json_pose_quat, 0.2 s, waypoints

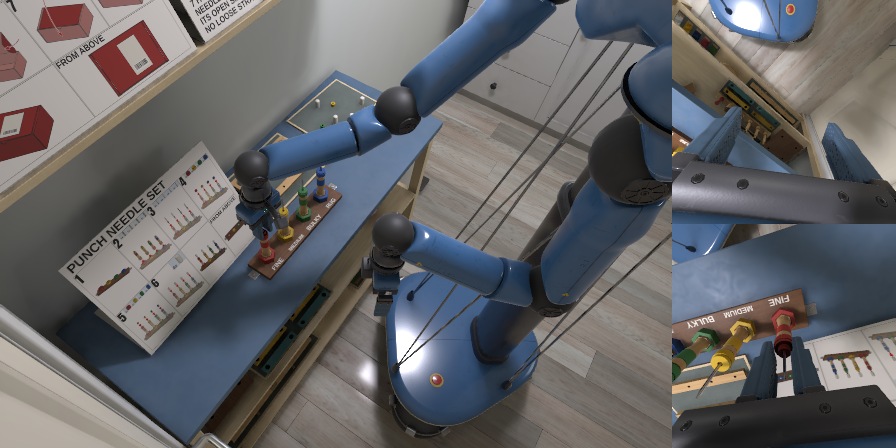R 623 -7 147, 1 0 -100, 62 78 1, 21. L 353 161 183, 0 0 -100, 0 100 0, 94. Base. Camera 472 628 1143, -2 -55 -84, -100 -1 3
{"right": {"position": [0.623, -0.007, 0.147], "rotation": [0.002, 0.331, 0.944, 0.003], "gripper": 0.021}, "left": {"position": [0.353, 0.161, 0.183], "rotation": [0.000, 0.000, -1.000, 0.000], "gripper": 0.094}, "base": [0.000, 0.000, 0.000]}

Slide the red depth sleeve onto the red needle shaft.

{"right": {"position": [0.624, -0.007, 0.147], "gripper": 0.031}}
